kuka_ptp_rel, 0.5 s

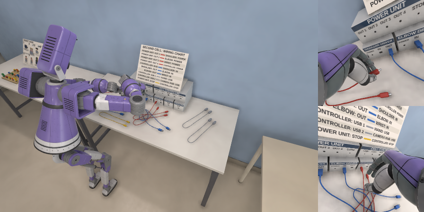R joints 93 72 -79 127 42 -86 97, 469 -305 192, 8 6 -100, 78 -62 3, 25, tips 15 26 125, 24 67 125, 7 67 125, -10 40 66. L joints 76 0 -80 88 14 -97 97, 486 -117 84, 6 -10 -99, -95 -31 -3, 8, tips 15 -35 124, 23 -58 125, 7 -58 125, -10 -42 56. Torso joints 466. Base. Camera -440 -947 1113, 64 34 -69, 44 -90 -3

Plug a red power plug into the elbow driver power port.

R: PTP_REL {A1 -0.04, A2 0.17, A3 0.01, A4 0.05, A5 0.01, A6 0.14, A7 -0.03}
R: GRIP(25.6)
L: PTP_REL {A1 0.00, A2 -0.11, A3 -0.04, A4 -0.05, A5 -0.04, A6 -0.07, A7 0.03}
L: GRIP(0.0)
SET_base({forward 1.0, left -24.1, turn_left -1.09})
